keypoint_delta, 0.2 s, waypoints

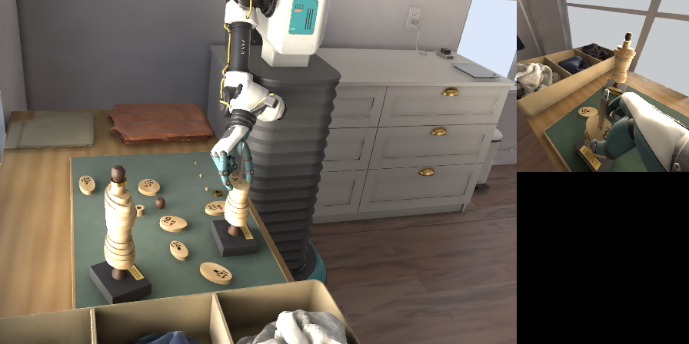R 22 635 1116, 33 87 -38, -77 1 -64, 29, tips 15 15 124, 15 74 126, 6 45 63, -10 43 56, -22 42 50. Base. Camera 822, 5 47 88, 99 -11 0

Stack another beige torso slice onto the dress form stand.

R501501500488501491511500510t503527494i503474492m500500500r500500500l501500500 B500500500
